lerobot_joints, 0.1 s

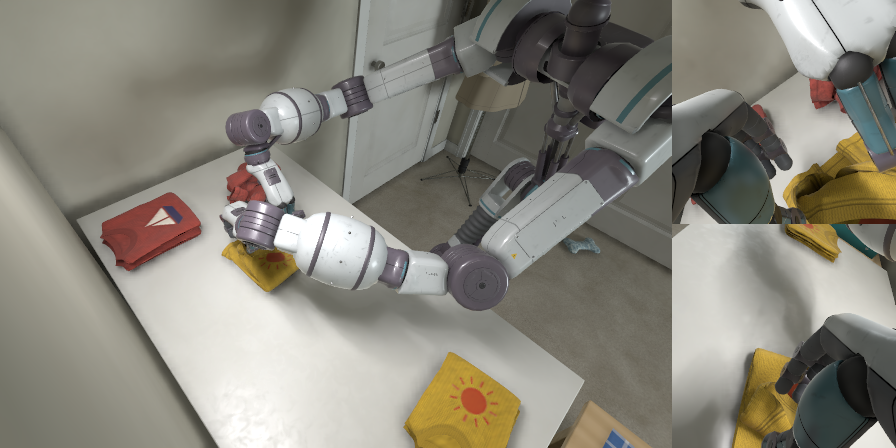R joints 67 33 -43 84 80 -93 -65, 721 -171 112, 3 -14 -99, -19 97 -14, 43, tips 21 25 153, 30 89 155, 6 89 154. L joints 70 8 -42 66 68 -65 -43, 832 -122 104, 5 -17 -98, -28 94 -18, 43, tips 21 -26 153, 30 -89 155, 6 -90 154. Torso joints 509. Base. Camera 893 533 841, -31 -61 -73, -92 40 5
{"right_j1.pos": 67.3, "right_j2.pos": 33.2, "right_j3.pos": -43.0, "right_j4.pos": 84.2, "right_j5.pos": 79.8, "right_j6.pos": -92.5, "right_j7.pos": -64.9, "right_grip.pos": 36, "right_thumb_x.pos": 21.3, "right_thumb_y.pos": 25.3, "right_thumb_z.pos": 153.5, "right_index_x.pos": 30.1, "right_index_y.pos": 88.7, "right_index_z.pos": 154.8, "right_middle_x.pos": 5.6, "right_middle_y.pos": 89.3, "right_middle_z.pos": 154.2, "left_j1.pos": 69.5, "left_j2.pos": 8.4, "left_j3.pos": -42.1, "left_j4.pos": 66.1, "left_j5.pos": 67.6, "left_j6.pos": -65.4, "left_j7.pos": -42.7, "left_grip.pos": 36, "left_thumb_x.pos": 21.1, "left_thumb_y.pos": -25.6, "left_thumb_z.pos": 153.3, "left_index_x.pos": 29.6, "left_index_y.pos": -88.7, "left_index_z.pos": 154.8, "left_middle_x.pos": 5.8, "left_middle_y.pos": -89.6, "left_middle_z.pos": 154.4, "t1.pos": 508.7, "forward.pos": 0.0, "left.pos": 0.0, "turn_left.pos": 0.0}

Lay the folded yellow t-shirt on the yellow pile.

{"right_j1.pos": 66.7, "right_j2.pos": 33.5, "right_j3.pos": -42.5, "right_j4.pos": 85.0, "right_j5.pos": 79.7, "right_j6.pos": -91.8, "right_j7.pos": -63.5, "right_grip.pos": 32, "right_thumb_x.pos": 21.3, "right_thumb_y.pos": 27.3, "right_thumb_z.pos": 153.4, "right_index_x.pos": 30.1, "right_index_y.pos": 87.7, "right_index_z.pos": 154.8, "right_middle_x.pos": 5.6, "right_middle_y.pos": 87.4, "right_middle_z.pos": 154.2, "left_j1.pos": 69.5, "left_j2.pos": 8.6, "left_j3.pos": -42.0, "left_j4.pos": 66.3, "left_j5.pos": 67.7, "left_j6.pos": -65.5, "left_j7.pos": -42.7, "left_grip.pos": 36, "left_thumb_x.pos": 21.5, "left_thumb_y.pos": -26.5, "left_thumb_z.pos": 153.3, "left_index_x.pos": 29.7, "left_index_y.pos": -89.0, "left_index_z.pos": 154.9, "left_middle_x.pos": 5.7, "left_middle_y.pos": -89.5, "left_middle_z.pos": 154.5, "t1.pos": 508.7, "forward.pos": 0.0, "left.pos": 0.0, "turn_left.pos": 0.0}
